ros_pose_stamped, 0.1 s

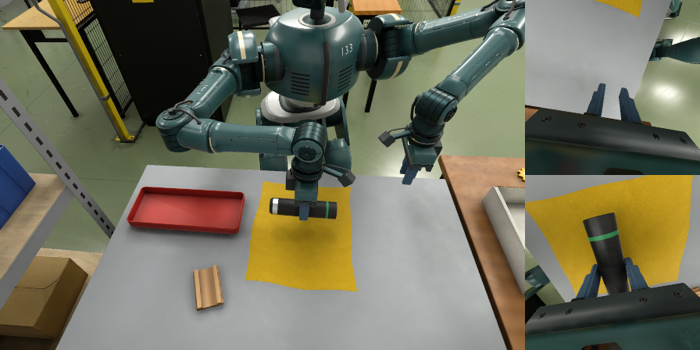R 458 -124 77, 2 -1 -100, 97 -26 2, 42. L 414 151 88, 1 0 -100, -96 28 -1, 26. Base. Camera 884 -254 694, -66 5 -75, 14 99 -5
right_pose: {position: {x: 0.4578, y: -0.1242, z: 0.0766}, orientation: {x: 0.794, y: 0.608, z: 0.004, w: 0.012}}
right_gripper: {position: 0.0422}
left_pose: {position: {x: 0.4144, y: 0.1507, z: 0.0879}, orientation: {x: -0.601, y: 0.799, z: -0.003, w: 0.004}}
left_gripper: {position: 0.0255}
base: {forward: 0.0000, left: 0.0000, turn_left: 0.000}

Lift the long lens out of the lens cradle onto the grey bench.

right_pose: {position: {x: 0.4546, y: -0.1188, z: 0.0506}, orientation: {x: 0.792, y: 0.610, z: 0.003, w: 0.010}}
right_gripper: {position: 0.0342}
left_pose: {position: {x: 0.4142, y: 0.1504, z: 0.0881}, orientation: {x: -0.601, y: 0.799, z: -0.003, w: 0.004}}
